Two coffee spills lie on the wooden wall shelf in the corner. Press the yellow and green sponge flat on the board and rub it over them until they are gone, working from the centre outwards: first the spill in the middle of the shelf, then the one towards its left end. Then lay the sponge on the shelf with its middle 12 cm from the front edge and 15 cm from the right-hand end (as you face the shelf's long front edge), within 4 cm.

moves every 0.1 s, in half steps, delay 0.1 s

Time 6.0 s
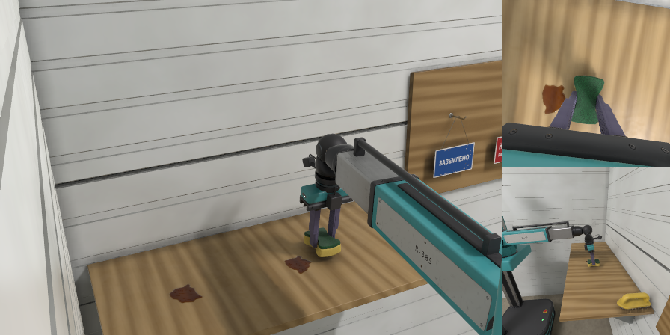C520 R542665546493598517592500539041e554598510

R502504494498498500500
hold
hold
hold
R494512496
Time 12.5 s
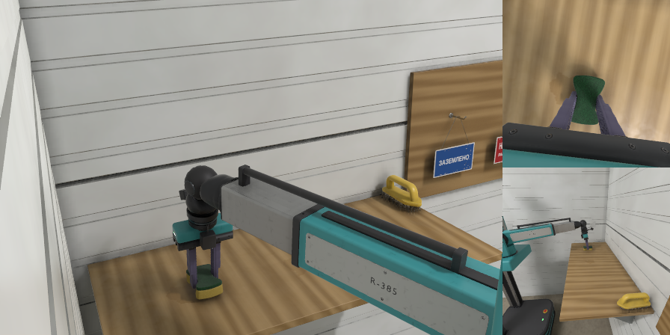C520 R469664512493598516592501540041e491597483

R561462518
R563482518
R551492516
R538498515
R520500507
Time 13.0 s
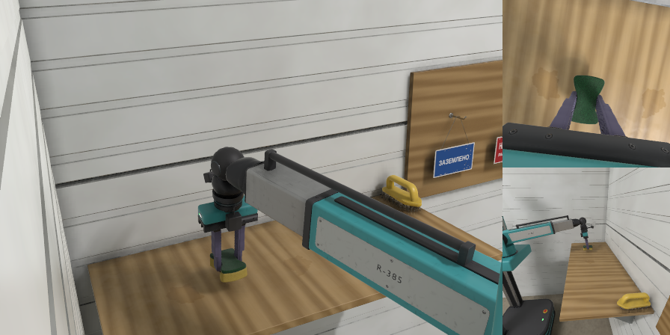C520 R483659516493598516592501540041e504593486

R508500504
hold
R500500500
R504500500
R524500507
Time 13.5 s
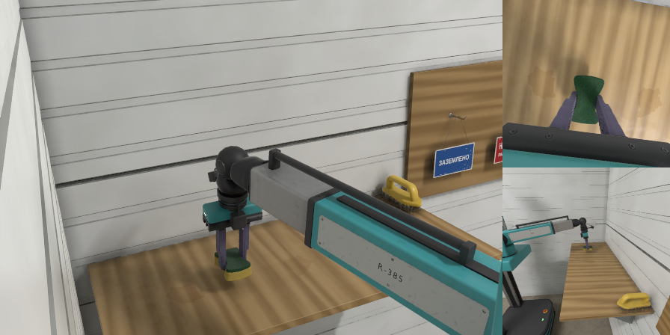C520 R484659517493598516592500540041e505593487

R550500514
R575500520
R591500523
R599500525
R603498527
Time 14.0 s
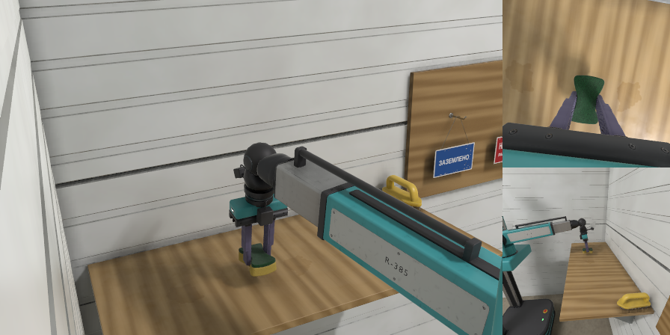C520 R504659522493598516592501540041e522593490

R605498527
R605500527
R603500529
R603498529
R603498527
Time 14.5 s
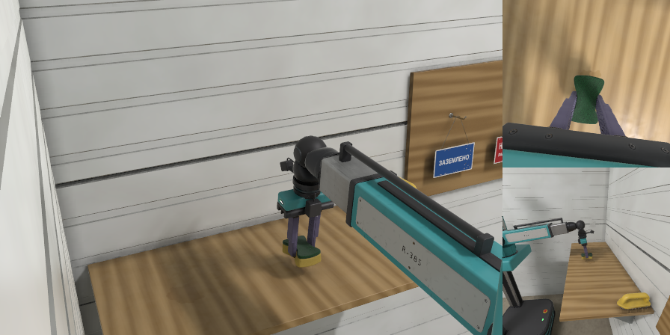C520 R532659530492598516592501540041e546593496

R603500527
R603500527
R603500527
R603498527
R603498529
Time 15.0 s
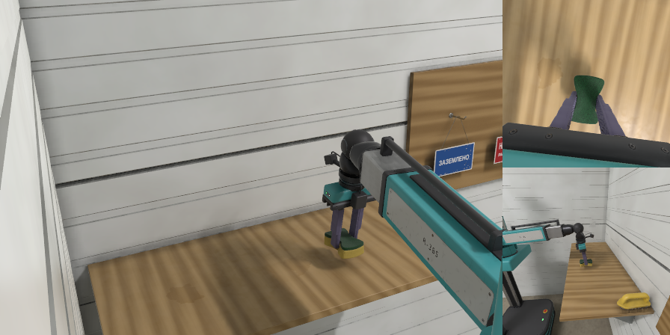C520 R559658537492598516592501540041e570593502

R603500529
R605500529
R605498527
R603498527
R603500527
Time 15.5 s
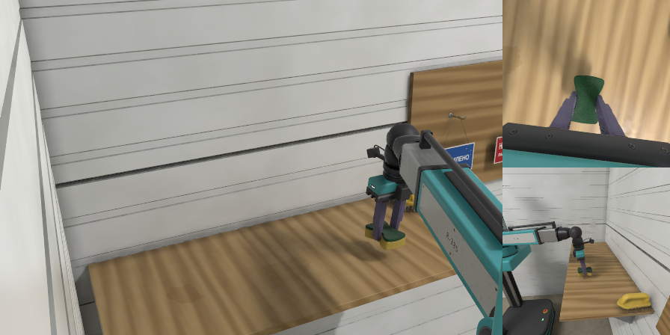C520 R587658545492598516592501540041e593592509

R601504527
R595514525
R585526523
R561538518
R536544511
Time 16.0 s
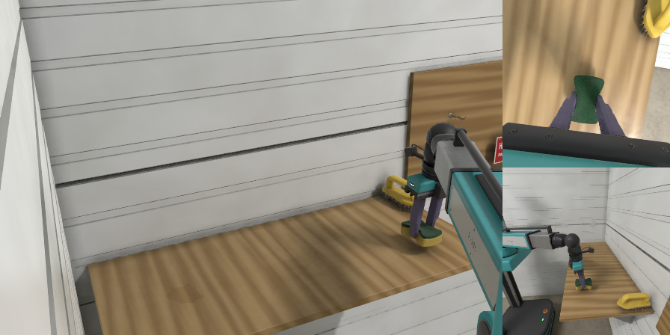C520 R610663551492598516592501540041e612597516

R518538503
R508524502
R502510500
hold
hold
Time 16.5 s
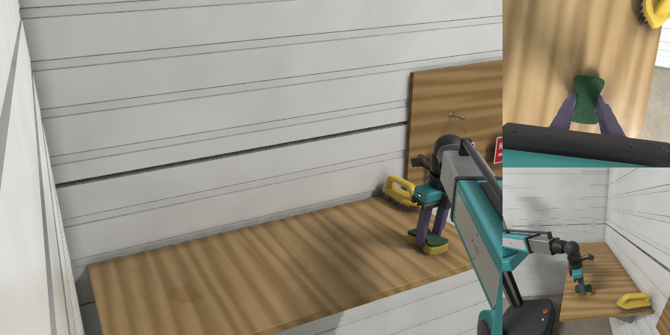C520 R613669552493598516592500540041e614601516

R500502500500500500535
hold
hold
hold
hold
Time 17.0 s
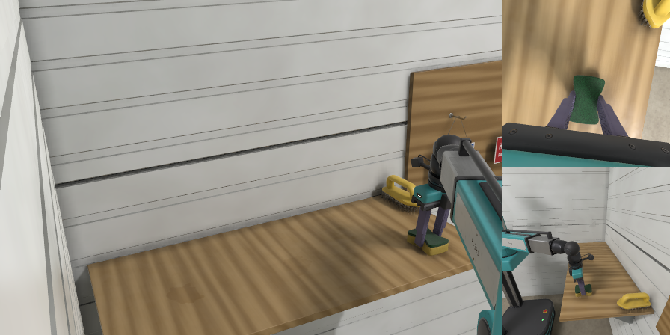C520 R613669552493598516592500540069e614602516

hold
hold
hold
R500490500500500500514
R502470496
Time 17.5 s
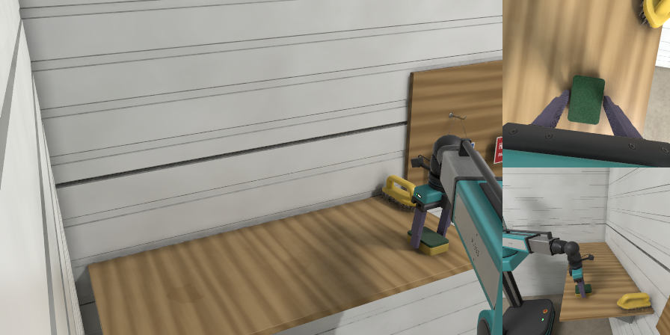C520 R613669552493598516592500540076e614601516

R504448492500500500516
R506430488
R506418486500500500512
R506414486
R506424488
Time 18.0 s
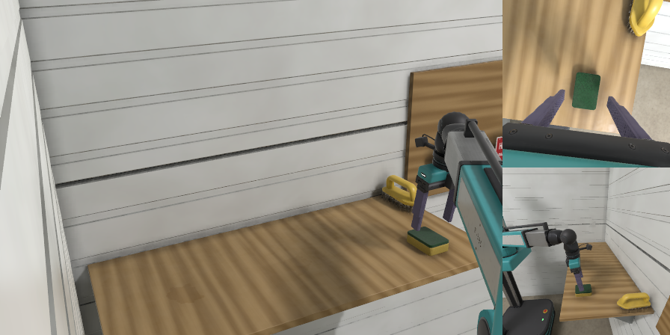C520 R614648548493598516592500540095e615585513

R504440490
R502462494
R500484498
hold
hold
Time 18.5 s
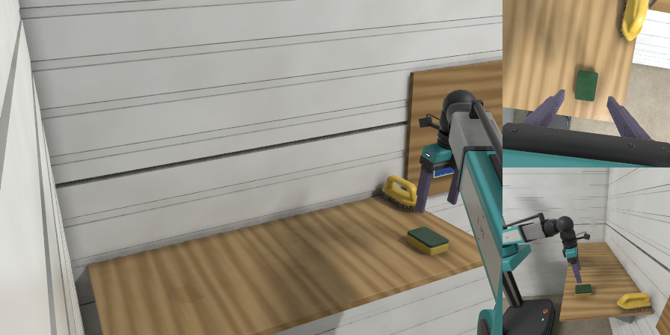C520 R615641547493598516592500540095e616578512

R500500500
hold
hold
hold
hold
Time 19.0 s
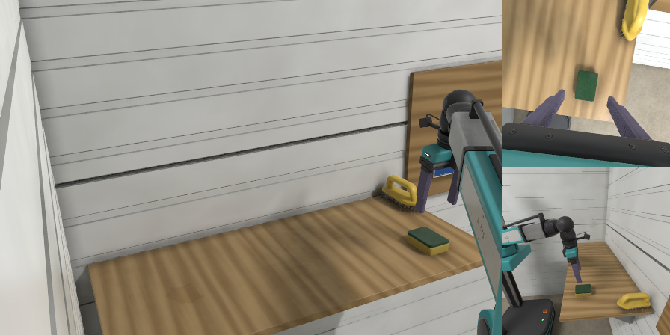C520 R615641547493598516592500540095e616578512

hold
hold
hold
hold
hold
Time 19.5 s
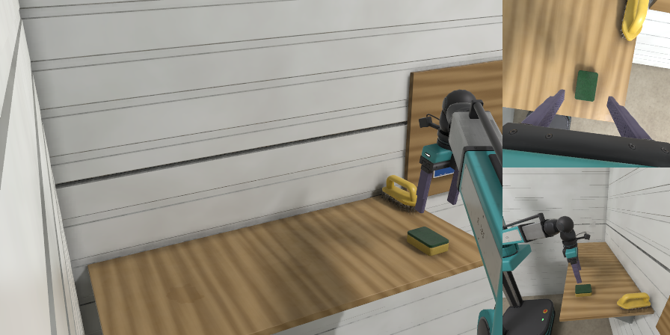C520 R615641547493598516592500540095e616578512

hold
hold
hold
hold
hold
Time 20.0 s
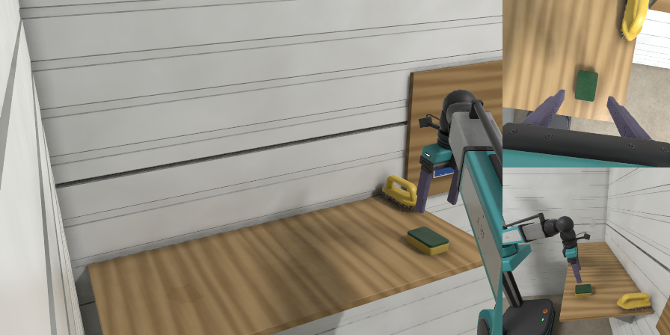C520 R615641547493598516592500540095e616578512

done
